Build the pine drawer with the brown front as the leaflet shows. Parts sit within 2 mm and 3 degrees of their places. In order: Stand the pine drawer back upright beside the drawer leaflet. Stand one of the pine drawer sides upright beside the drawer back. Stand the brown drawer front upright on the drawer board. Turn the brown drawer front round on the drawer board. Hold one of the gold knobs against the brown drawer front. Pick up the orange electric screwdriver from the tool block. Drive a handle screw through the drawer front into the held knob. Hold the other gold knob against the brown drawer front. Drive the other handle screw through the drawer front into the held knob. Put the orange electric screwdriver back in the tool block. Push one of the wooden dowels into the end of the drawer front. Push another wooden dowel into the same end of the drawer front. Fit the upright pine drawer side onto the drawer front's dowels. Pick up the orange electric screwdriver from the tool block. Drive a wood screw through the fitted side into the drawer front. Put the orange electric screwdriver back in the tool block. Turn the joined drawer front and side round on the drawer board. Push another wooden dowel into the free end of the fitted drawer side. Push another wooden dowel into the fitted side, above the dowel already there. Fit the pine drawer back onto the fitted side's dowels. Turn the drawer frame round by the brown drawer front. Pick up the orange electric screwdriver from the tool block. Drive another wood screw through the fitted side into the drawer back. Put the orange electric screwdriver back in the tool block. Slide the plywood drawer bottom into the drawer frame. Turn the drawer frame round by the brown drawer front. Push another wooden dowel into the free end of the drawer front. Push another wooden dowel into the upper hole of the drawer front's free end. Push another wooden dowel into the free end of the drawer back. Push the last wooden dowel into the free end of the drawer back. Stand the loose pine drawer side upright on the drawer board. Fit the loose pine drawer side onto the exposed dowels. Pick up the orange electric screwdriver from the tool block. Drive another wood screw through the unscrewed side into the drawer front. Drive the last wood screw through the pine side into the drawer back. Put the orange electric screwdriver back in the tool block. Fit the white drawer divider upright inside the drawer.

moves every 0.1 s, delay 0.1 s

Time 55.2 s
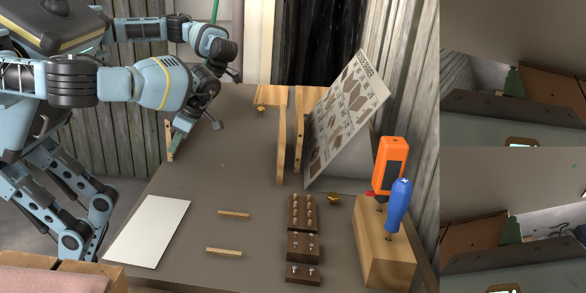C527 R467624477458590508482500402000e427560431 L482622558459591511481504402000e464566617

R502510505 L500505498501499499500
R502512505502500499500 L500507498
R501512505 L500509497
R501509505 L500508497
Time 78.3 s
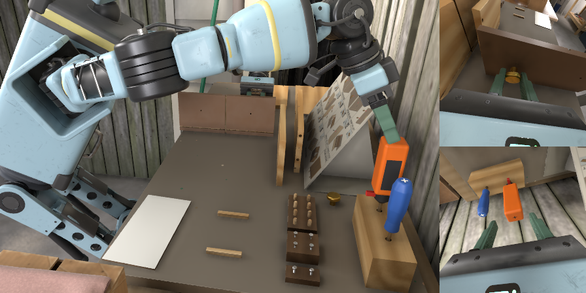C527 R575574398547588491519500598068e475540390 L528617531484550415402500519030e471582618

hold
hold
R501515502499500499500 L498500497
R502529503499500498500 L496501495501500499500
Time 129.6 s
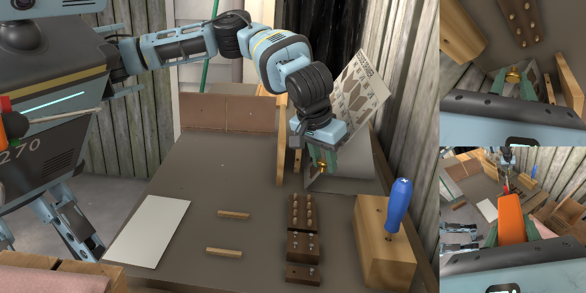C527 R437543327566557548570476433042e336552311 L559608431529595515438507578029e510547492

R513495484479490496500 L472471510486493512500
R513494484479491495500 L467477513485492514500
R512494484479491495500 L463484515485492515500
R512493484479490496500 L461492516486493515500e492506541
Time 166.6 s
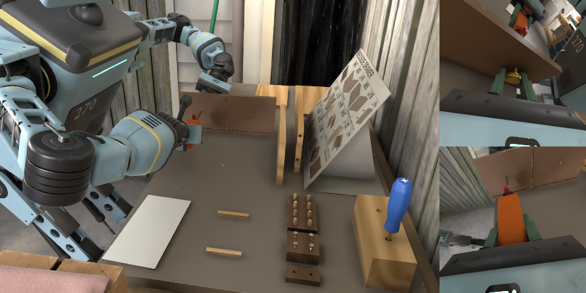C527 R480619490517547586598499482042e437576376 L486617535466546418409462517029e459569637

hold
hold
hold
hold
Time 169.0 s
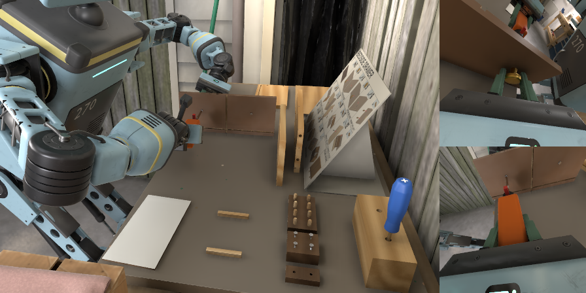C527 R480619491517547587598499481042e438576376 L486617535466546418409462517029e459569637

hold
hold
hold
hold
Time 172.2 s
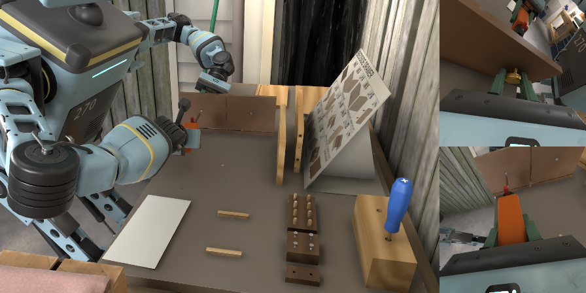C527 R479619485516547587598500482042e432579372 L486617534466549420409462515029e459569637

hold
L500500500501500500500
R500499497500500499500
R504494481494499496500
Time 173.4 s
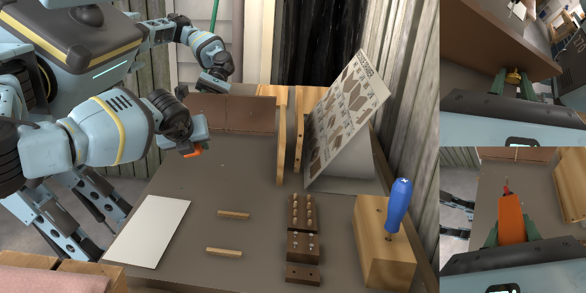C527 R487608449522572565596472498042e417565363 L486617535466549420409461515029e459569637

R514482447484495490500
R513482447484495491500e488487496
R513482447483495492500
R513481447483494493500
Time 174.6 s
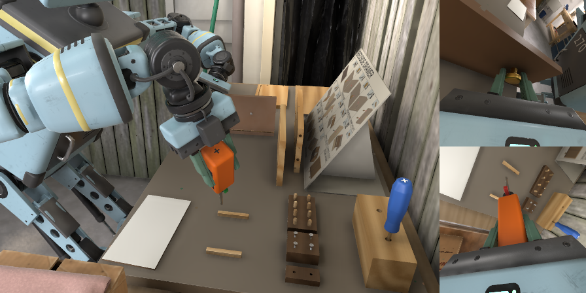C527 R502586382533594509579467552042e411552362 L486617535466549420409462515029e459569637

R512480446481493499500e507489505
R512479447481493498500e508488505
R513479447481492498500e508490505
R513479447482492499500e510492506
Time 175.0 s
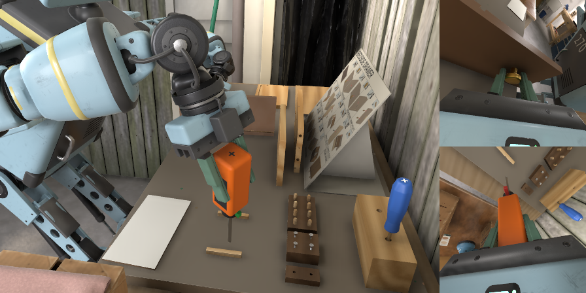C527 R506578359534593488572482567042e414548364 L486617535466549420409462515029e459569637

R512480449482493499500e510493506
R508486467488495499500e506496504
Re502497502
R501497499
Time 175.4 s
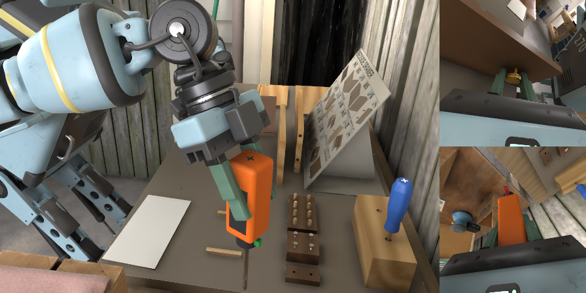C527 R511571340537588471564498576042e418545366 L486617535466549420409461515029e459568637

hold
hold
hold
hold
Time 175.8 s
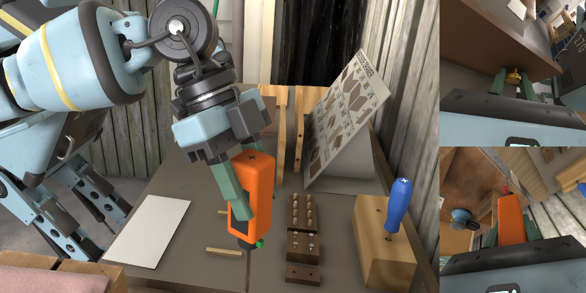C527 R511571339538588470564498577042e418545367 L486617535466549420409461515029e459569637

L500500499
R500499500499500500500 B500500501
L500500497 B500500503
L501500496500501500500 B500500505
L501500495500502500500 B500500507
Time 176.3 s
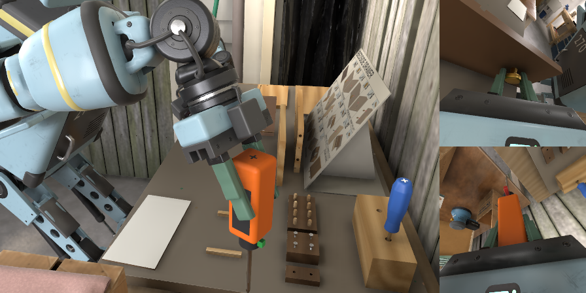C527 R512571340538588470564499577042e418545367 L486617534466549420409462515029e459569637

L501500494499502500500 B500500509
L501500493500502499500 B501500510
L502500492500502499500 B501500512
L503500490500503500500e514497493 B500500513
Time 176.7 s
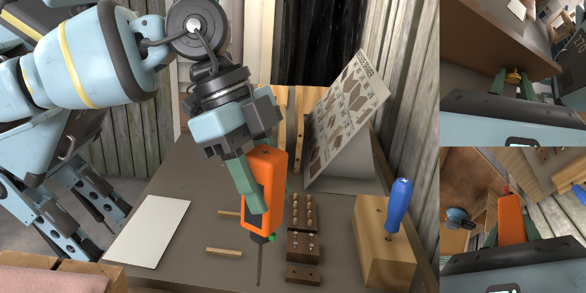C527 R516570343539588471562499578042e422545368 L486617534466549420409462515029e459569637

L503500489500503500500e515496492 B500500515
L503500489500503499500e515498491 B500500516
L503500488500503499500e515498491 B501500518
L503500487500503499500 B501501519
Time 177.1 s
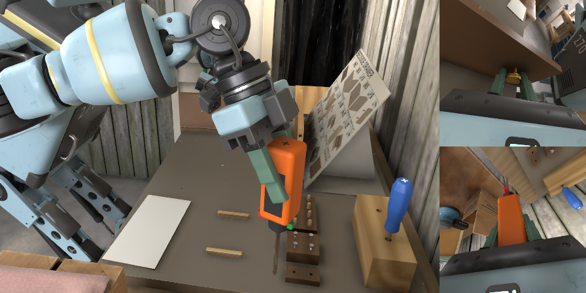C527 R523570349540588473558499581042e428545369 L486617534466549420409461515029e460568637

L503500486500504499500 B500501520
L504500486500504499500 B500500521
L503500485500504499500 B501500522
L503500484500504499500 B501500522
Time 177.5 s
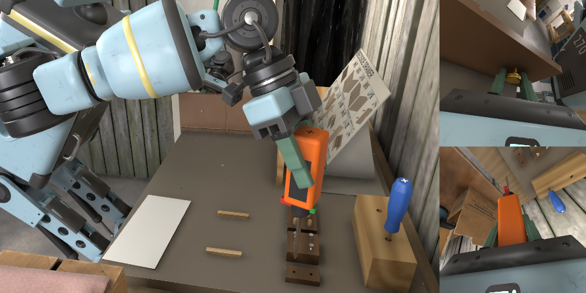C527 R533570358541588475554499584042e437545372 L486617534466549420409462515029e460567637

L503500484499505500500 B500501523
R499499501 L504500484500505500500 B500501524
L503500483500505500500 B501500524
L503500483500505499500 B501500524
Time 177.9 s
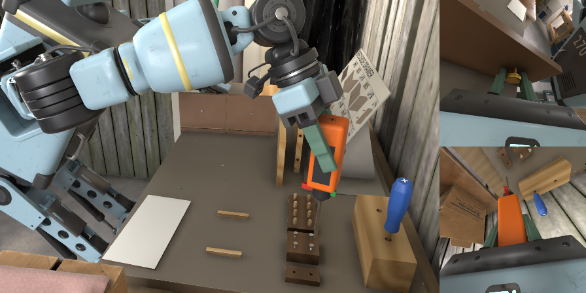C527 R543571368543588478547499588042e446545376 L486617534466549420409462515029e459568637

L504500482500505499500 B501500525
L504500483500504499500 B500501525
L504500483499504500500 B500501524
L503500484499505500500e518498485 B501500524
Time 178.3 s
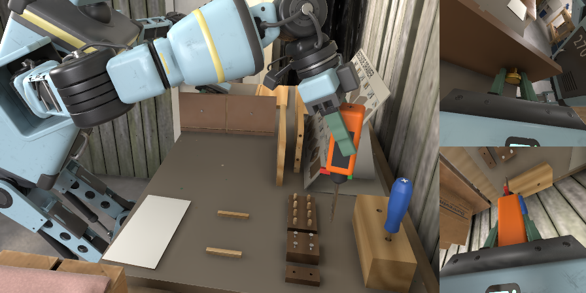C527 R553571380545588481541499591042e456545381 L486617534466550420409462515029e458568636

L503500484500505500500 B501500524
L504500483501504499500 B501500524
L503500484500504499500 B500501522
L503500485500504499500 B500501522
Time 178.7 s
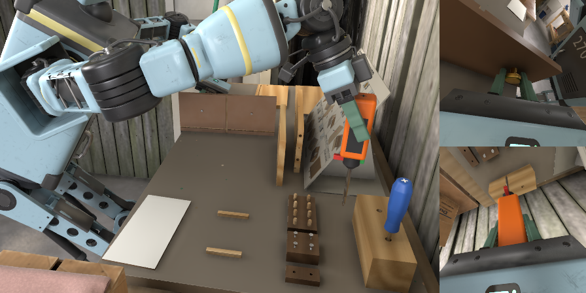C527 R562571392546588484534499594042e465545386 L486617534466549420409462515029e457567635

L503500486500504500500 B500500521
L503500487500504500500 B501500520
L503500487500503500500 B501500519
L503500488500503500500 B501500518
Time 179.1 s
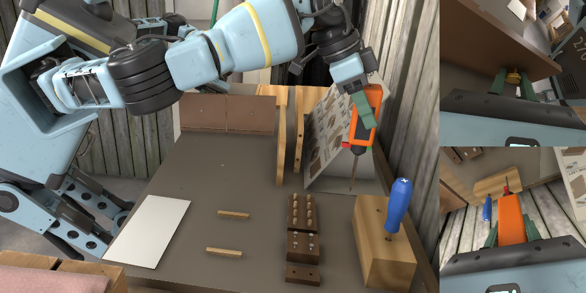C527 R569571404547588487528499596042e473545392 L486617535466549420409462515029e455568634

L503500489500503499500 B500500516
L503500490500503499500 B500501514
L502500491500502499500 B500501513
L501500492500502500500 B500500512
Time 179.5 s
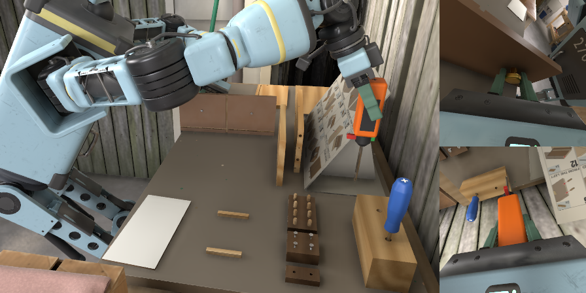C527 R574571413547588490523499597042e478545396 L486617535466549420409462515029e454569633

L501500493500502500500 B500500511
L501500494500502500500 B501500509
L501500495 B501500507
L501500497500501500500 B500500505
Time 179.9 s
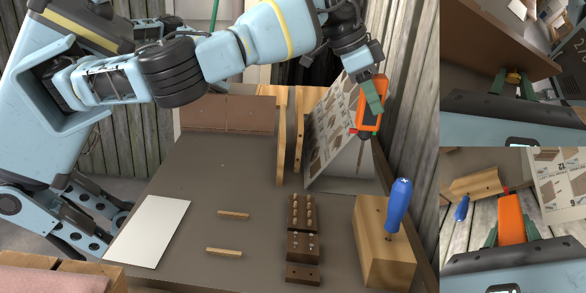C527 R577571419548588491520499598042e482545399 L486617535467549419409462514029e452569632

L501500498
B500500501
hold
hold
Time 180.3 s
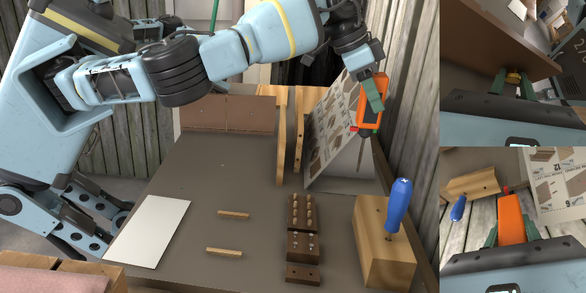C527 R578571421548588492519499598042e483545400 L486617535467549420409462514029e452569632

hold
R503497479500501500500
R507495458499502500500
R509495448500503500500
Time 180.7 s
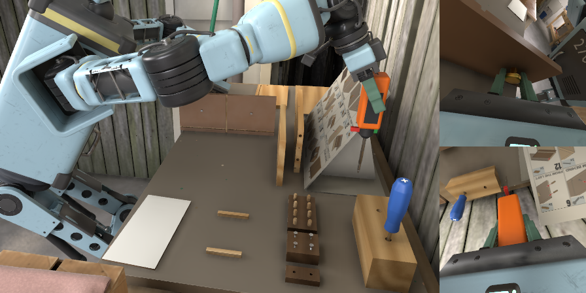C527 R579570419548587491520499598042e483545400 L486617535467549419409462514029e452569632

R508497452499503500500
R506507466
R503516481499501499500
R501513492
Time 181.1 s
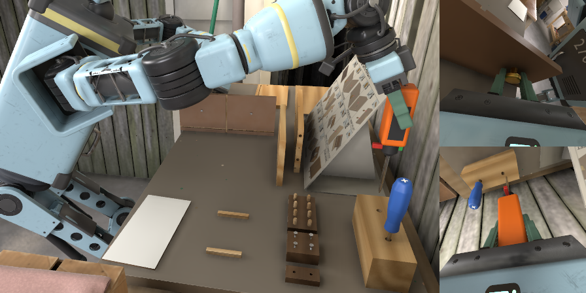C527 R582570399547588489523500597042e483546400 L486617535467549419409462514029e452569632

R500503498500501500500
R499498501
hold
R499500500
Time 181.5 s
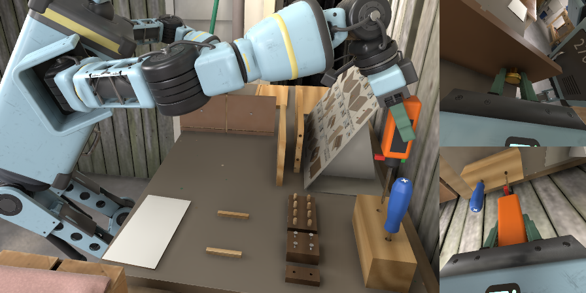C527 R582574397547587488524500597042e483548399 L486617535467549419409462514029e452570632

R500502500
R500505500e500499499
R500506499e498499498
R500505499501500500500
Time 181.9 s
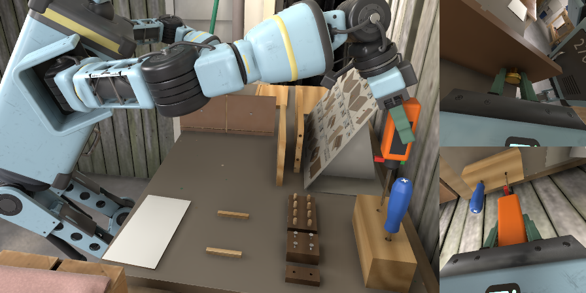C527 R582575397547587488524500597042e483548398 L486617535467549420409462515029e452570632

R500506499
R500506500
R500506500
R499507500
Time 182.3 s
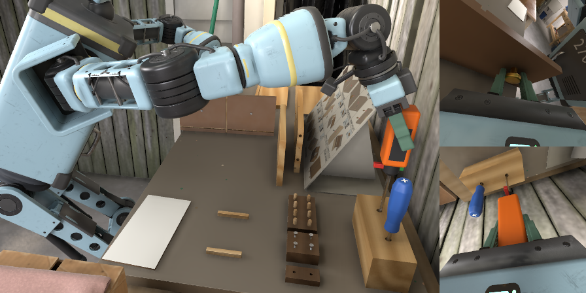C527 R582578397547588489524499597042e482549398 L486617535467549419409462514029e452570632

R499514500
R500523500
R500527500
R500526500
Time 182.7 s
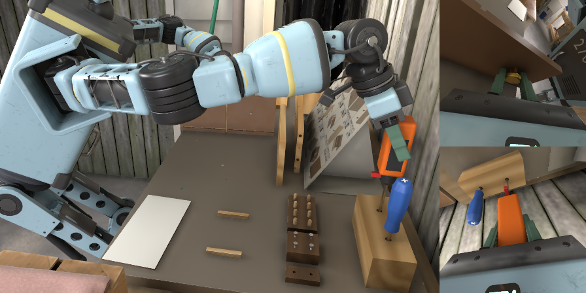C527 R582585397547588489524499597042e482552396 L486617535467549419409462514029e452570632

R500520500
R500513500499499500500
R500506500
hold
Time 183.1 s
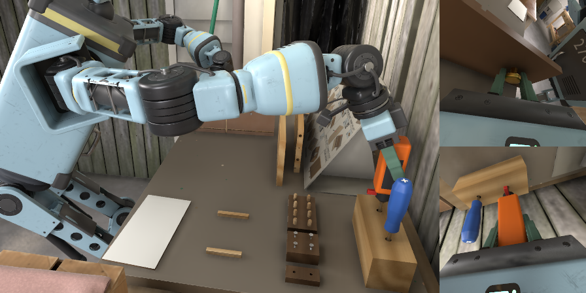C527 R582594397547588489524499597042e481556394 L486617535467549419409462514029e452569632

hold
R501501499500500500526
hold
R500500500
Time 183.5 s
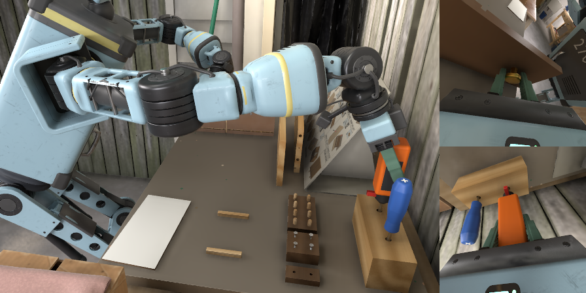C527 R582594397547588489524499597050e481556394 L486617535467549419409462515029e452570632

hold
R495492501
R488478503
R482466503e489485491
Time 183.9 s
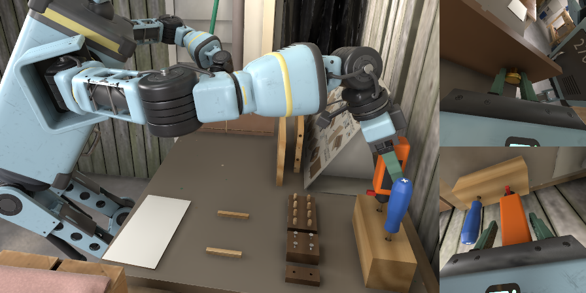C527 R582593397547588489523499597068e480556394 L486617535467549419409462514029e452570632

R480463504
R479461505500501500500 L500500500
R477457505
R475454508
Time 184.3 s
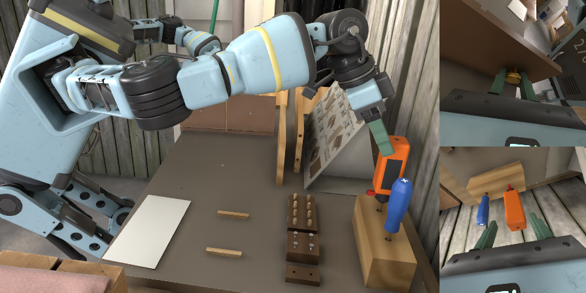C527 R573578399547587489524499597068e475551390 L486617535467549419409462514029e452570632

R473455513500500501500
R476465525500499503500
R482482540501499505500e506485510
R488499551501499507500e512489515
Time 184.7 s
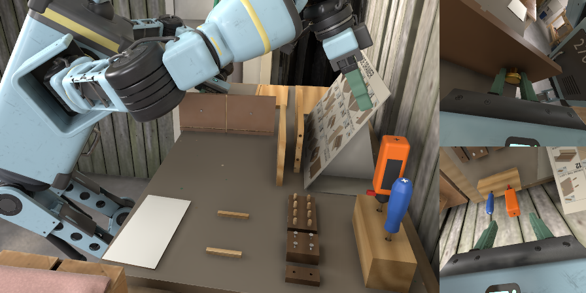C527 R562559405546588489524499597068e473545389 L486617535467549419409462514029e452569632

R493511554501499508500e515492518
R495517554502499508500
R496518553502499508500
R497518554502498507500
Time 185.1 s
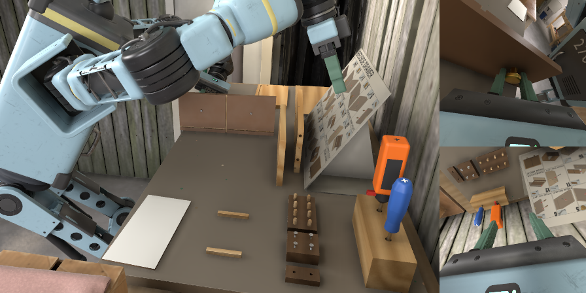C527 R559562427537593492522500597068e478541396 L486617535467549419409462514029e452569632

R497518554502498507500e519498526
R496518553502499507500e518496528
R496518553501499508500
R496518554501499508500
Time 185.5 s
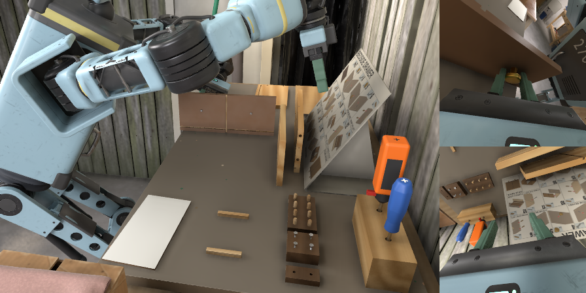C527 R557570451526596495520500598068e487541407 L486617535467549419409462514029e452570632

R496518554502498507500
R496518553502498507500e516501537
R496517553502499507500
R496517553502499507500
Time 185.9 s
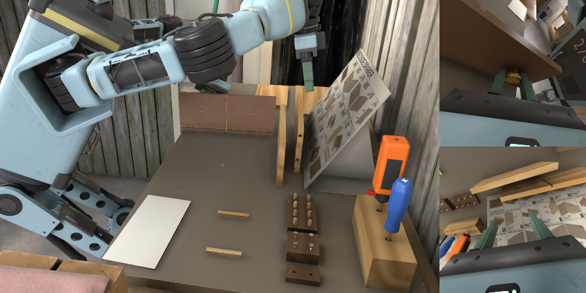C527 R556577474515599497518500598068e495541423 L486617535467549419409462514029e452570632

R496518553502499507500
R496517553502499507500
R496517553501499507500e506507551
R496513541501499505500e503505540
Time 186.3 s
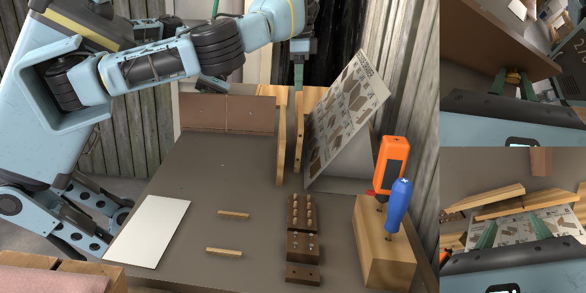C527 R554585497504600500517500599068e500545442 L486617535467549419409462514029e452570632

R498507521501499502500e501504519
Re501502504
hold
hold
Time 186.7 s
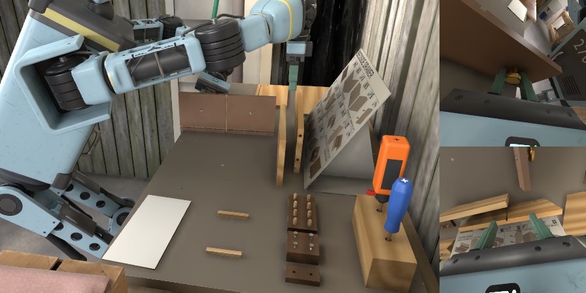C527 R553588508500600500516500599068e501546453 L486617535467549419409462514029e452570632

hold
hold
hold
hold
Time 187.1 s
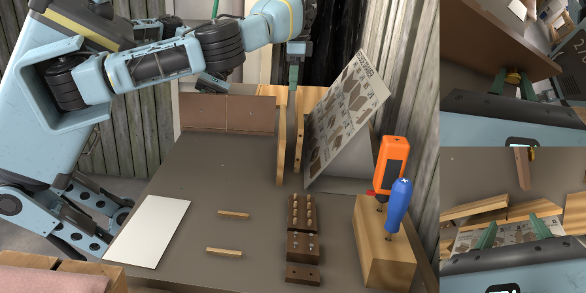C527 R553588508500600501516499599068e501546453 L486617535467549419409462514029e452570632

L501500499
L502500499 B498501500
L503500498 B497503500
L504500497 B496504500
L505500497 B495504500
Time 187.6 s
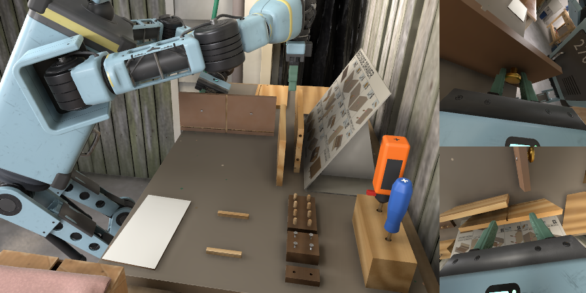C527 R553588508500600501516499599068e500546453 L486617535467549419409462514029e452570632

L507500497 B494505500
L508500496 B493506500
L509500495 B492507499
L510500495 B492508499
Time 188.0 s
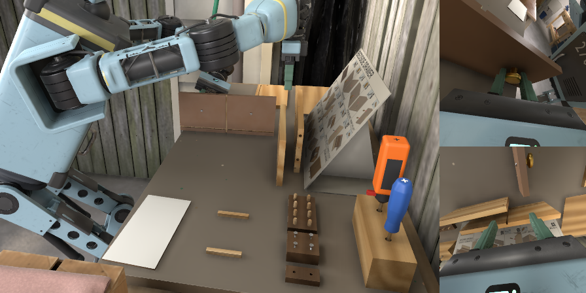C527 R550588509500600501516499599068e497546455 L486617535467549420409462514029e451570631

L511500494 B491508500
L513500494 B490509500
L513500493 B489509500
L514500493 B489510499
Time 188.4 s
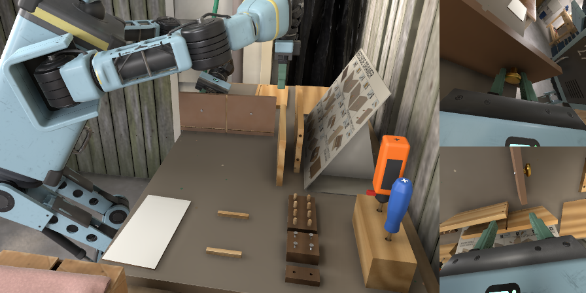C527 R545588512500600501516499599068e493546457 L486617535466549420409462515029e450571630

L514500493 B488510499
L515500493 B488511499
L515500492 B487511500
L515500492500499499500 B487511500
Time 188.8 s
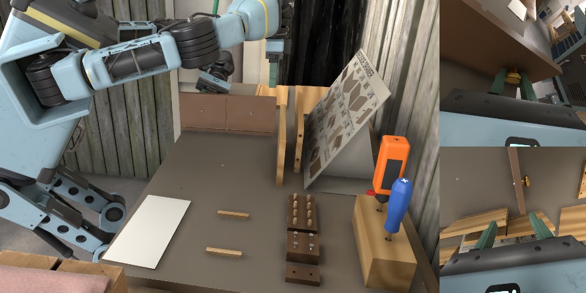C527 R539588515500600501516499599068e487546460 L486617535466549420409461515029e448572628

L515500493e508498487 B487511500
L515500493 B488511499
R500500500 L515500493 B488511499
L515500493 B488511500
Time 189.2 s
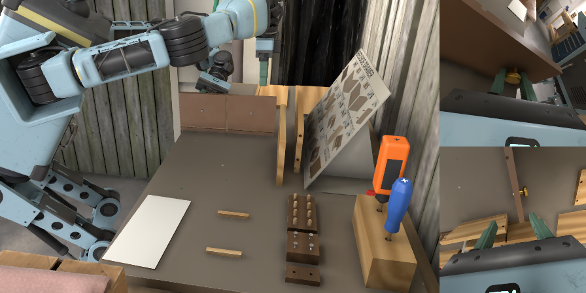C527 R533588518500600501516499599068e480546463 L486617535467549419409462514029e445572625

L515499493 B488511500
L514499493 B488510500
L513499493 B489510499
L512499493 B490509499
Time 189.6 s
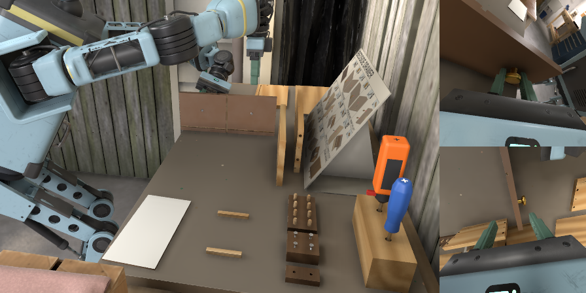C527 R527588521500600501517499599068e474546467 L486617536466549420409462515029e443573622

L512499494 B490509499
L511500495 B491508500
L509499495 B492507500
L508499496 B493506500
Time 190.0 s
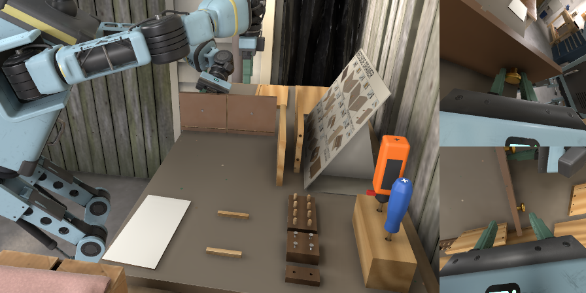C527 R522588524500600501517499599068e469546469 L487617535467549420409462514029e440574618

L508499496 B493506500
L507499497 B494505500
L505499498 B496504500
L504499498 B497503500
